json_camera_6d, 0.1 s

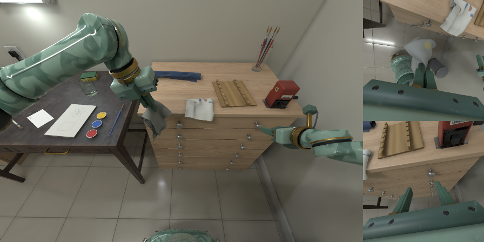R 363 33 543, -4 -12 99, 100 -7 3, 55. L -93 -41 429, 32 61 73, 95 -20 -25, 3. Base. Head 0 50. Camera 1287, 0 -64 -77
{"right": {"position": [0.363, 0.033, 0.543], "rotation": [-0.064, -0.990, -0.123, 0.997, -0.069, 0.032], "gripper": 0.055}, "left": {"position": [-0.093, -0.041, 0.429], "rotation": [0.006, -0.770, 0.637, 0.949, -0.196, -0.247], "gripper": 0.003}, "base": [0.000, 0.000, 0.000], "head": [0.002, 0.874]}

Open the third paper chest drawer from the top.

{"right": {"position": [0.379, 0.037, 0.573], "rotation": [-0.023, -0.972, -0.233, 1.000, -0.026, 0.012], "gripper": 0.060}, "left": {"position": [-0.082, -0.046, 0.434], "rotation": [0.007, -0.771, 0.637, 0.944, -0.206, -0.259], "gripper": 0.004}, "base": [0.000, 0.000, 0.000], "head": [0.001, 0.874]}
